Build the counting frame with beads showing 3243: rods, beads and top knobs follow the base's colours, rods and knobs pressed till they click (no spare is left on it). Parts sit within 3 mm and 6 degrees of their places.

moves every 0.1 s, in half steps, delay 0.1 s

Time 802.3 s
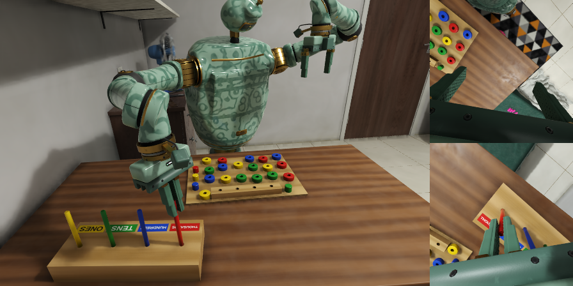C525 R474584346512599492438501422009e441535412 L590540474501600499588500548110e642507519

hold
R500500494
R500498494 L501502497
hold
hold
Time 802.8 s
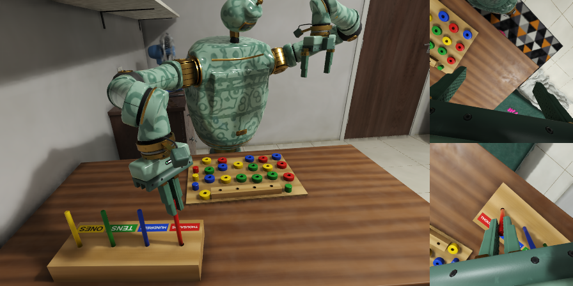C525 R473583346511599492438501422009e441534412 L590540474501600499588500548110e642507519

hold
R504500492
R504498492
R504498492
hold
R501500491
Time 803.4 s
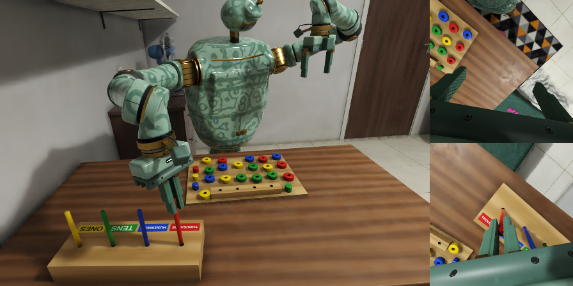C525 R474582346511599492438501422009e442534412 L590540474501600499588500548110e642507519

hold
hold
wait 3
R502506493
R502510493
R502514493
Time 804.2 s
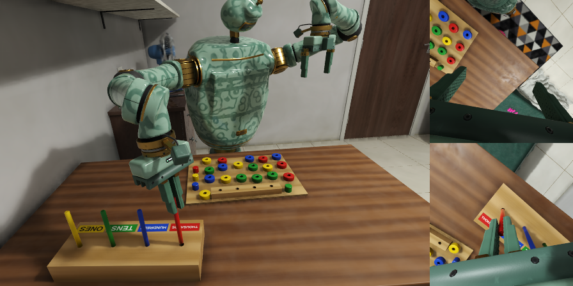C525 R474582346511599492438501422009e442534412 L590540474501600499588500548110e642507519

R500514494
R500514494
R501514491
R502514493
R502514493
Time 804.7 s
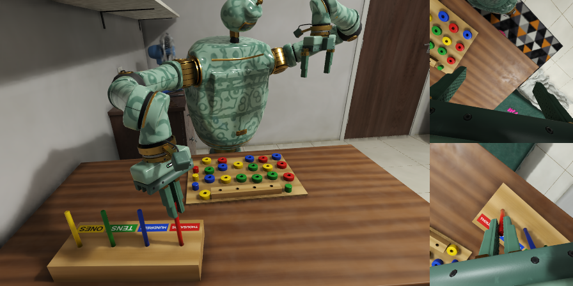C525 R474585346511599492438501422009e441535412 L590540474501600499588500548110e642507519

R502514493
R502514493
R502516493
R501514491
R501514491
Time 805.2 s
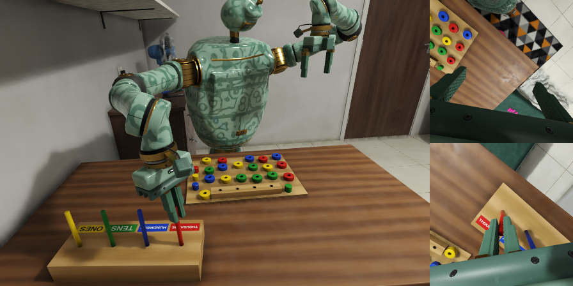C525 R474589346511599492438501422009e441537412 L590540474501600499588500548110e642507519

R502514493
R502516493
R500520494
R499526492
R501530491
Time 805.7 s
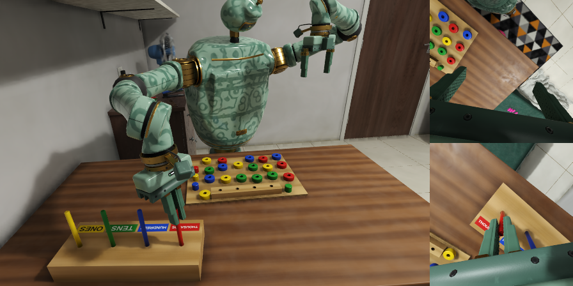C525 R474590346511599491438500422009e441537412 L590540474501600499588500548110e642507519

R499534492
R500506489 L502504493
hold
R501506491
hold
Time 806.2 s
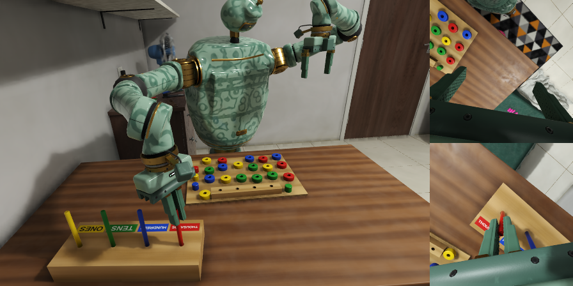C525 R474590346511599492438500422009e441537412 L591540474501600499588500548110e643507519

hold
hold
R499504492
R499502492
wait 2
R499500492
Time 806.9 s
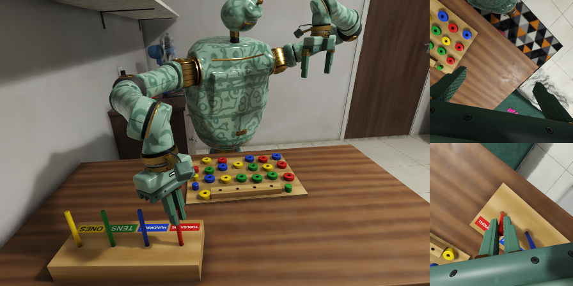C525 R474590346511599492438500422009e441537412 L591540474501600499588500548110e643507519

hold
R499498492
R499496492
R500504494 L503504497
hold
L501502497
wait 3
R499504492502500499515
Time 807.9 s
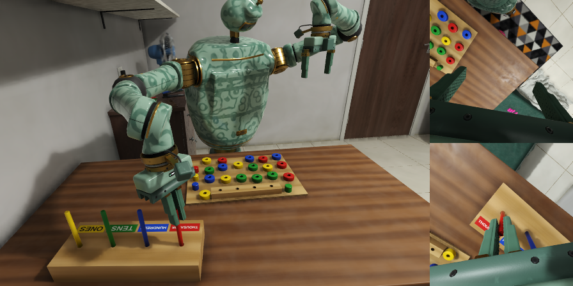C525 R474590346511599491438500422009e441537412 L591540474501600499588500548110e643507519

R497502497
R486500514
R470500534500498500522
R452510562499490498500
R444526586499484496500
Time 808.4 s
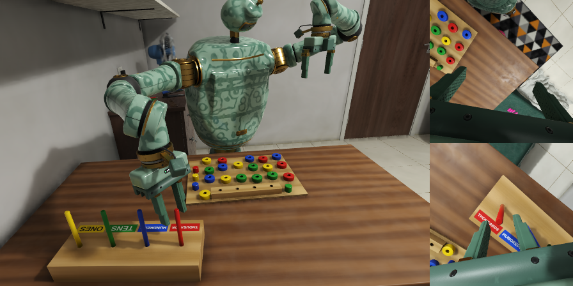C525 R469590352511599491439500421046e429537418 L591540474501600499588500548110e643507519

R447538602499476496500
R458546608498468494500
R479552614499464492500
R504554613499462492500
R540550605499464492500
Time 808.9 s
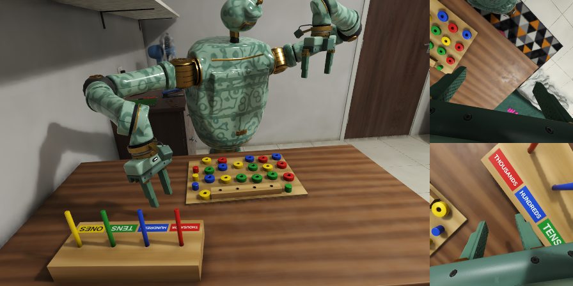C525 R459601381519598493462500408046e406538438 L591540474501600499588500548110e643507519

R572546589499468492500
R591536565500476494500
R596526544502482495500
R579518525501490497500
R553512513502496499500
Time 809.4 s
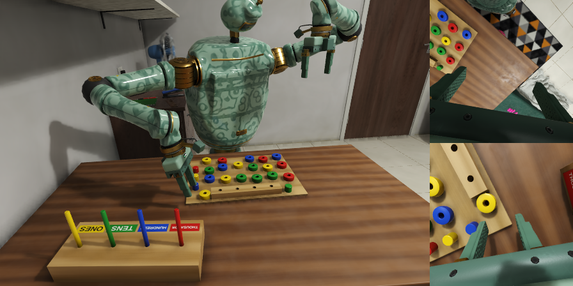C525 R482610401525597497485501401046e410542433 L591540474501600499588500548110e643507519

R527506503
hold
hold
hold
R500512500
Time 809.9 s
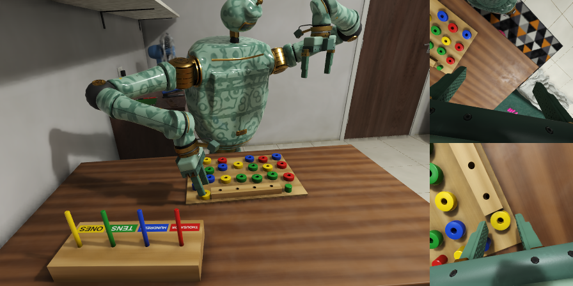C525 R485610401525597497485501401046e412542432 L591540474501600499588500548110e643507519

R501522502
R501530502
R501532497
R501524497
R501514497500500500460
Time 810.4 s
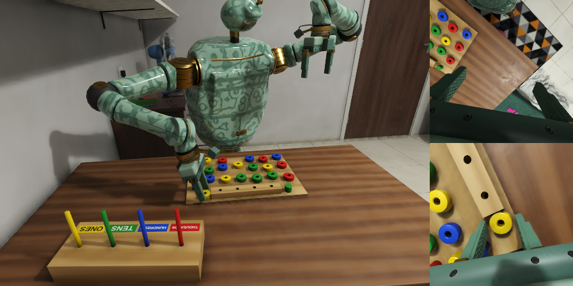C525 R485617402525597497485501401046e413544431 L591540474501600499588500548110e643507519

R501508497500500500460
R501504496500500500464
hold
R498504494
R479496482
R456486467500504500500
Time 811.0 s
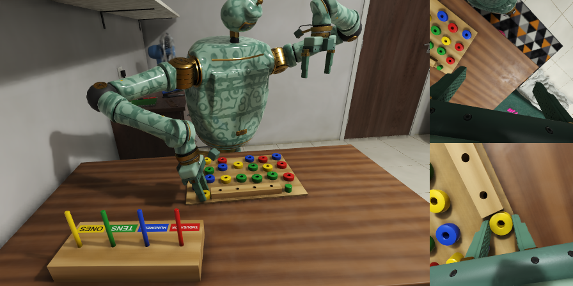C525 R483616401525597497485501401035e412544432 L591540474501600499588500548110e643507519

R431470448500514500500
R414458437500524500500
R406448432500536500500
R403442431501546502500
R404440428501554502500
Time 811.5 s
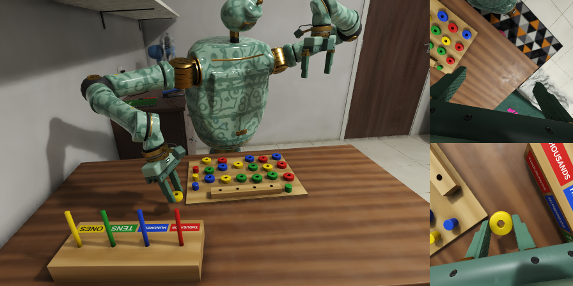C525 R460603386524597491459501409035e404538441 L591540474501600499588500548110e643507519

R405438430501560502500
R405436430498562501500
R405436430498562501500
R403438431501556502500
R405438430501550502500
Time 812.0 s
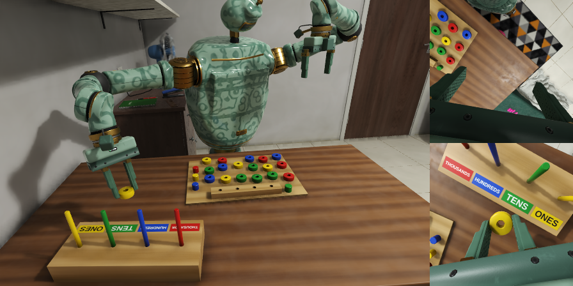C525 R433585368516597480417502444035e403536443 L591540474501600499588500548110e643507519

R410444432499538503500
R416452437499526503500
R438472452
R461490467498504501500
R480500480499502503500
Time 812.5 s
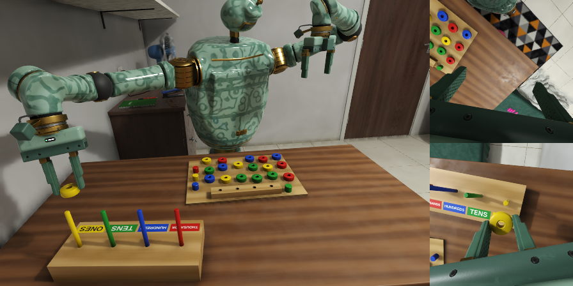C525 R413575356511597477407501463035e408536435 L591540474501600499588500548110e643507519

R492500488
R499502492500500500500
hold
hold
hold
R505508483
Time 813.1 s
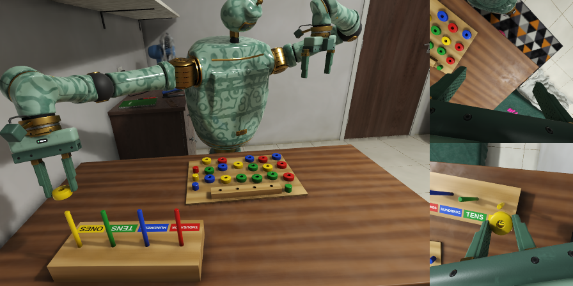C525 R413575355510597476407501463035e409537434 L591540474501600499588500548110e643507519

R508514474
R511516471
R511516473
R506518481
R500520489
